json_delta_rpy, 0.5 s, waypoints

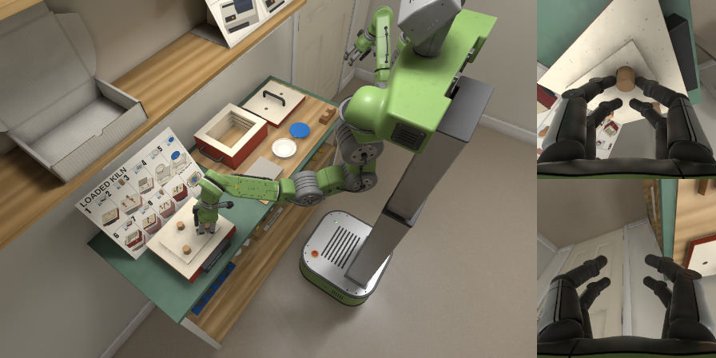R 389 -501 208, 36 -12 -93, 31 95 0, 51, tips 18 -34 147, 18 34 147, -18 34 147, -18 -34 147. L 442 549 96, 20 28 -94, -81 59 0, 25, tips 18 19 147, 18 -22 147, -18 -13 145, -18 12 145. Base. Camera -70 796 1116, 35 -45 -82, -81 -58 -3

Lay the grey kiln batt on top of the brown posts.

{"right": {"position": {"x": 0.0, "y": -0.6, "z": -0.2}, "rotation": {"roll": 0.0, "pitch": 0.6, "yaw": -0.1}, "thumb": {"thumb_x": 0.0, "thumb_y": -0.2, "thumb_z": 0.0}, "index": {"index_x": 0.0, "index_y": 0.0, "index_z": 0.3}, "middle": {"middle_x": 0.0, "middle_y": 0.0, "middle_z": 0.3}, "ring": {"ring_x": 0.0, "ring_y": 0.0, "ring_z": 0.3}}, "left": {"position": {"x": 0.1, "y": 0.1, "z": -0.1}, "rotation": {"roll": -0.1, "pitch": 0.3, "yaw": -0.3}, "grip": 0.30, "thumb": {"thumb_x": 0.0, "thumb_y": 8.0, "thumb_z": 0.0}, "index": {"index_x": 0.0, "index_y": -4.9, "index_z": -0.9}, "middle": {"middle_x": 0.0, "middle_y": -12.8, "middle_z": 1.0}, "ring": {"ring_x": 0.0, "ring_y": 14.3, "ring_z": 1.3}}, "base": {"forward": -0.1, "left": -0.1, "turn_left": 0.0}}
